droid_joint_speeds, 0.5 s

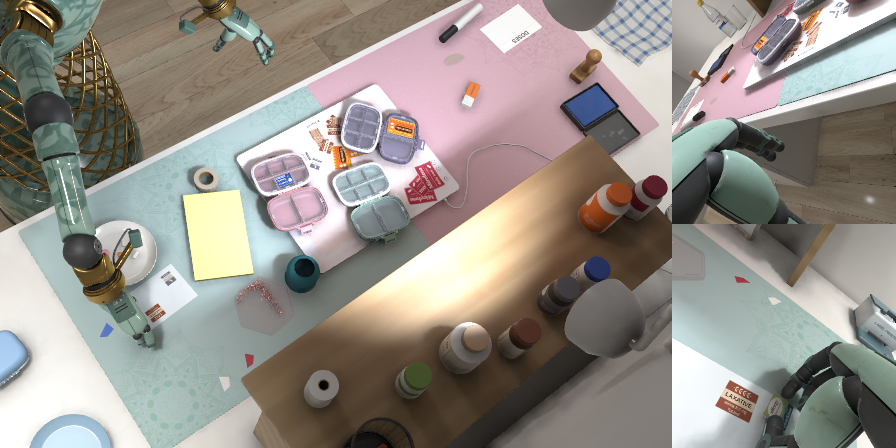R joints 136 49 -42 50 31 -36 -26, 379 -597 3, 14 11 -98, 64 -77 0, 10, tips 14 23 90, 14 55 92, 5 36 60. L joints 130 3 58 98 89 58 -85, 427 -20 23, 0 0 -100, -100 0 0, 81, tips 13 10 103, 18 -89 104, 3 -89 105. Torso joints 448. Camera 534 -1010 1363, 9 44 -89, 97 15 17

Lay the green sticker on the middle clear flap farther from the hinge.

[0.05, -0.03, -0.06, -0.04, -0.02, -0.08, 0.05, 0.88, 0.000, 0.000, 0.000, 0.000, 0.000, 0.000, 0.000, 0.000, 0.000, 0.00, 0.00, 0.00, 0.00, 0.00, 0.00, 0.00, 0.00, 0.000, 0.000, 0.000, 0.000, 0.000, 0.000, 0.000, 0.000, 0.000, 0.000]
